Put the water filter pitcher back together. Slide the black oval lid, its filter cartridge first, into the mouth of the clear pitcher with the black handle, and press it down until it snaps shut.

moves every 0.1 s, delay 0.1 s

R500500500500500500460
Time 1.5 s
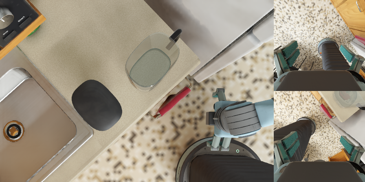C585 R552723248500600500504500600120e609651260 L480773111500600500504500600120e539731109

R499501498499502501460
R497503496497506503460
R495505494495510505460
R493507492493514507460
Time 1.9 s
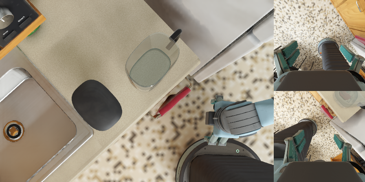C585 R551724247496600496512504599070e610653262 L480773111500600500504500600120e538731109

R492508490492516507475
R491508489491516507500
R490508489491516507500
R489508488490516508500
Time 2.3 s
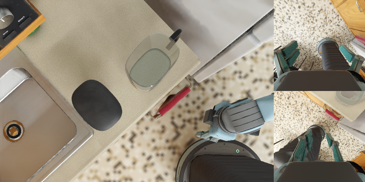C585 R547728243484598487533518593045e612659268 L480773111500600500504500600120e538731109

R489508487490516507500
R488508487489515507500
R488508488489515506500
R488508488488515506500
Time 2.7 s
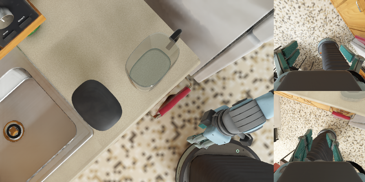C585 R542731237470593478551535579045e613668274 L480773111500600500504500600120e538731109

R487508487488515506500
R486508487487515505500
R486509487487514504500
R486510487486514505500
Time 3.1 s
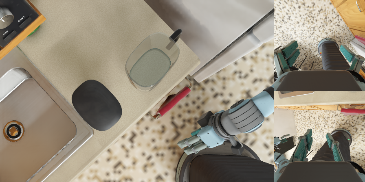C585 R536735232458585469563552558045e612678280 L480773111500600500504500600120e538731109

R485510488486513505500
R485509489485513504500
R485510489484513503500
R485510490484512503500
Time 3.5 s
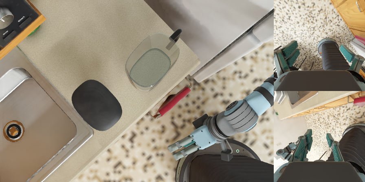C585 R530740227447575460568566532045e610694284 L480773111500600500504500600120e538731109

R485511491485511503500
R485511492484511502500e497524502
R486511493484510502500e499513501 Le499501500
R486510495484510502500e501527500 Le500499500
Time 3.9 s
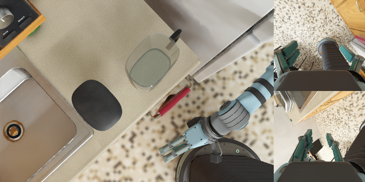C585 R523744224438562453569572505045e609705285 L480773111500600500504500600120e538731109

R487509497483510501500e503539498
R487510499482510501500
R488511500483510501500
R489510501483510500500
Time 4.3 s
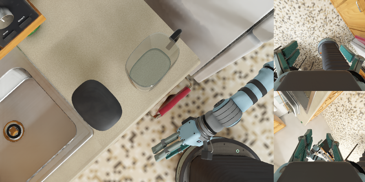C585 R518748223430548448566571476045e610722284 L480773111500600500504500600120e539731109

R490509502483510500500
R491508502483509500500
R491507503482509500500
R491507504482509499500
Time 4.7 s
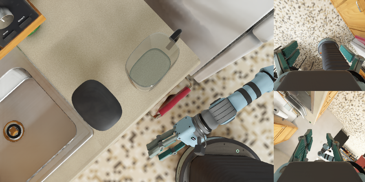C585 R514751224423534447561561450045e613734281 L480773111500600500504500600120e538731109

R492507505483509499500
R493507506482509499500
R493506506482509500500
R493506506482509500500
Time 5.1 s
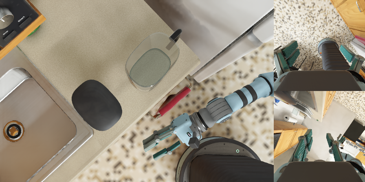C585 R511754226416521450554544429045e615744276 L480773111500600500504500600120e538731109

R494506506482508499500
R494506507482508499500
R494505507482508499500
R494505507482509499500
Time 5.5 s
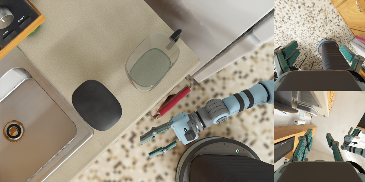C585 R508756229411509455545523414045e617753270 L480773111500600500504500600120e538731109

R494506507482509499500
R495506507482508500500
R495505507482508500500
R495505508482508499500
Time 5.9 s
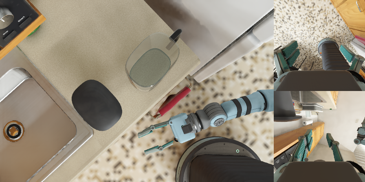C585 R506758231406499465535498406045e619761262 L480773111500600500504500600120e538731109

R495505508482508499500
R495506508481508500500
R496506508481508500500
R496506508482507500500
